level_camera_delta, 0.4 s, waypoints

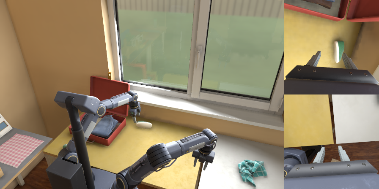R 295 1042 910, -9 100 4, 92 10 -39, 44. L -75 1116 1469, 11 98 14, 32 -16 93, 72. Base. Camera 1245, -2 52 85, 100 3 0

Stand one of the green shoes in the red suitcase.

R500500500 L543564536516483502514 B500500500
